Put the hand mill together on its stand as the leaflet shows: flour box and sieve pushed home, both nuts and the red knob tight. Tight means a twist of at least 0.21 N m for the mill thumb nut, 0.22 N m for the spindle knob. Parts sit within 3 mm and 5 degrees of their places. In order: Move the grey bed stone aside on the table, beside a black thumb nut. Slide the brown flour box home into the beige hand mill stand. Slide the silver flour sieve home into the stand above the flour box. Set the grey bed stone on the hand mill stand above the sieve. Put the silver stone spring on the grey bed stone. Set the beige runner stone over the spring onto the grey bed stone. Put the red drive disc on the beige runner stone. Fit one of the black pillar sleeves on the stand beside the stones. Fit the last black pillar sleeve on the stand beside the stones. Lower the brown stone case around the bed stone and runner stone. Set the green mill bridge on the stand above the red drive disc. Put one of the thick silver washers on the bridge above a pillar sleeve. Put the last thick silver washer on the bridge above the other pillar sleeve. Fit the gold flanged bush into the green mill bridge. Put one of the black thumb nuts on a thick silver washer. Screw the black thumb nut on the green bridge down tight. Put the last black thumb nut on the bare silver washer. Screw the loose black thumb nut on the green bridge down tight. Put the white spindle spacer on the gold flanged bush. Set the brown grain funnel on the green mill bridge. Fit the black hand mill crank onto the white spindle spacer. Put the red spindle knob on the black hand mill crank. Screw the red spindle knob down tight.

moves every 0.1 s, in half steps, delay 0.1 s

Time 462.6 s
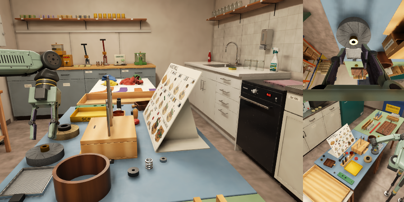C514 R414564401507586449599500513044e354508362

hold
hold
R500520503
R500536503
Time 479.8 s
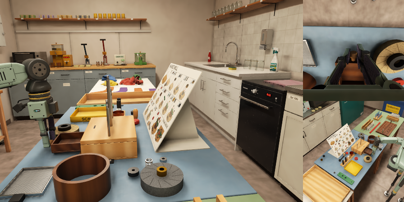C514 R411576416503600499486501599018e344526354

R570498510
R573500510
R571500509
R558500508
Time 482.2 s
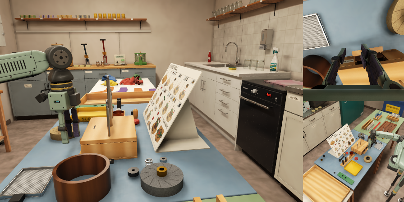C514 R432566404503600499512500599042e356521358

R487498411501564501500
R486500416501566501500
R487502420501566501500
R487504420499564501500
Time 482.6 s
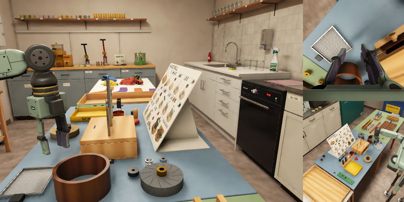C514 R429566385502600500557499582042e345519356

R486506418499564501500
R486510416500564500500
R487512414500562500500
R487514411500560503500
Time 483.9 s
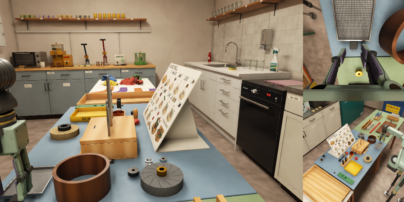C514 R423572348500600500599500510042e333520355

R501536499
R500520500
R500510500
hold
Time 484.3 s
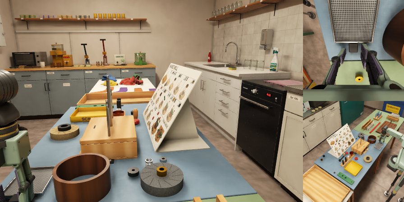C514 R423579347500600500599500511042e333523354

hold
hold
R500498500500500500460
R500500500500500500460
R500500500500500500460
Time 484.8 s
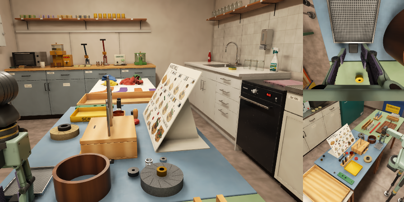C514 R423579347500600500599500511041e333523354

hold
hold
hold
hold
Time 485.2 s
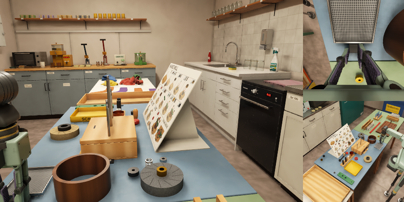C514 R423579347500600500599500511023e333523354

hold
hold
hold
R496474510500502500500
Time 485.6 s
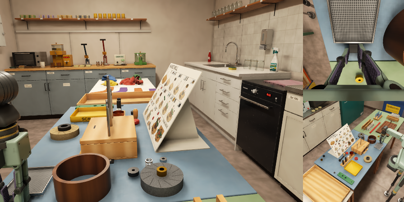C514 R423579347500600500599500510023e333523354

R494448524500508500500
R486438553500524500500
R479444576500540500500
R475446589500552500500e479444519
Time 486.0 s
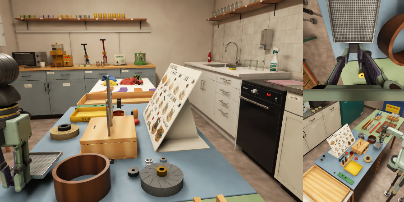C514 R421569355500600499600500498023e332518355

R474448596501560501500e486458515
R475454594501562501500e496482507
R476458593501564501500e501496501
R475460589501564501500e507504498
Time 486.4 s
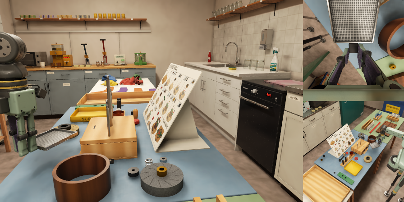C514 R415558375500600498590499455023e328510358

R476464587501564501500e510494501
R476470593501564501500e516490504
R477478596501564501500e519490504
R475496594501560501500e525504499
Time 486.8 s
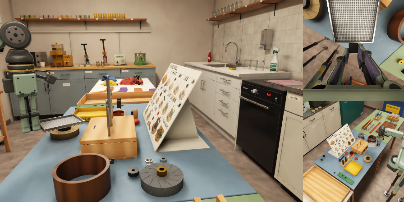C514 R410551395499600498559499419023e330508359

R475514589503556500500e521496503
R481544570503548500500e520510496
R488566551501542501500e524528489
R494568530503528500500e518534489
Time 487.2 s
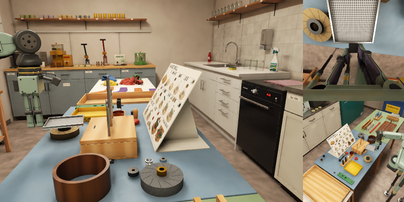C514 R405559413498600499520500402023e336510358

R496554513501516499500
R497530503
hold
hold
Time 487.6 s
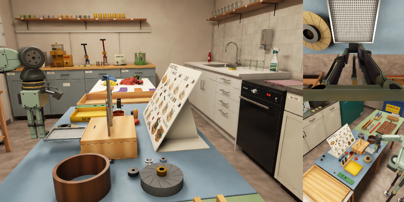C514 R405567414498600500513500401023e337513357

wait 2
R506502503501500499500
R513506507500502497500
R519506506
R527502506500500497500
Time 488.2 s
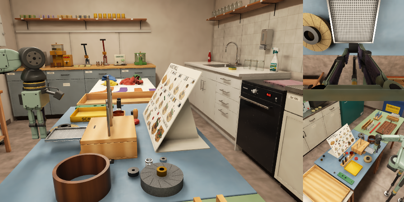C514 R406567415499600500513500401023e338513357

R541500506
R557500506
R565502509
R570502510
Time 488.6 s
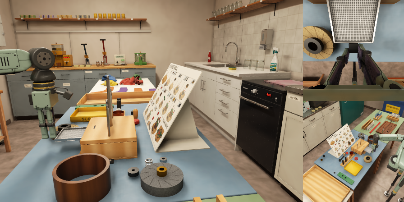C514 R415567416500600500513500401023e346512358

R571502509
R568500506
R554500507
R538500506
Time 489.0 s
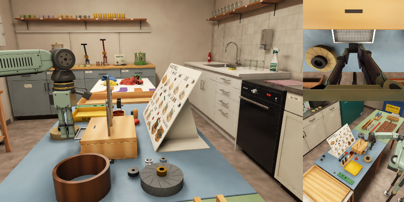C514 R430568418499600500513500401023e359512362

R524500503
R516498501
hold
hold
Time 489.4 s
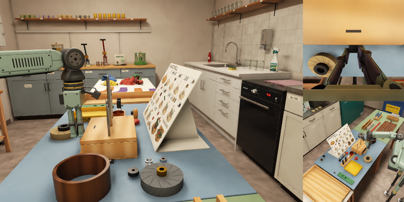C514 R436568419500600500513500401023e364512364

R500500500500500500513
hold
hold
R500500500
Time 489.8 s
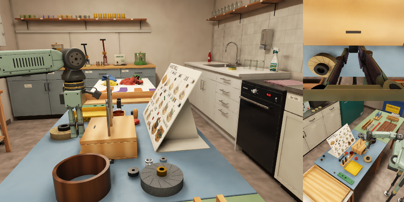C514 R436568419500600500513500401034e365512364

hold
hold
R493480496500500500508
R487462488500498500500
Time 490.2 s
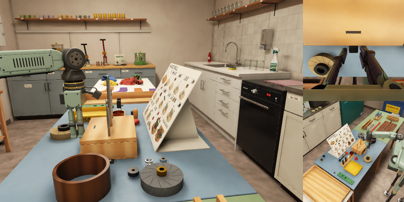C514 R436568419500600500513500401036e365512364

R493456466499488499500
R508464445497476497500
R524470427494462495500
R535474421491450492500
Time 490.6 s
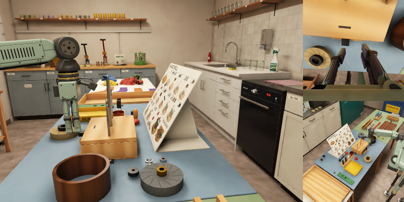C514 R436559410502600499525498403044e360510363

R541478424488444492500
R544480426486440492500
R547484432486440492500
R549488439484440493500
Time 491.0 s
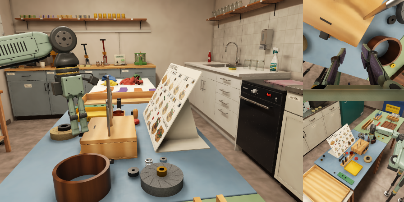C514 R445554394509599493562489423044e359513362

R552490444481440494500
R555490447480438495500
R556492454480440495500
R558494458479442497500
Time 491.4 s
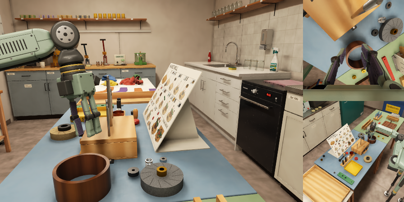C514 R456552381517598487589479459044e362515362

R564496461477440498500
R567498464476440499500
R568502468474442498500
R573502472473442500500
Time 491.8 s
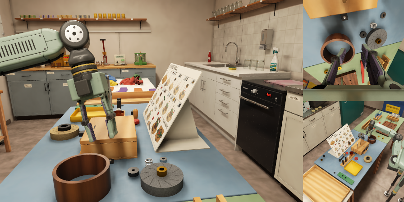C514 R470551373525595480597475505044e368516365

R576506477472442501500
R579508483472442501500
R582514486470444502500
R586520490469446504500
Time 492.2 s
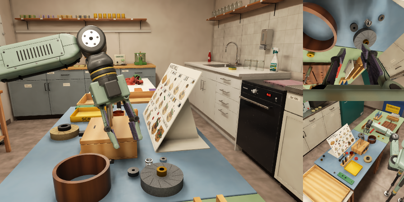C514 R486552368533591475586482549044e377517369

R588530497470450502500
R579536503473458502500
R555542505482472502500
R534542507489484500500
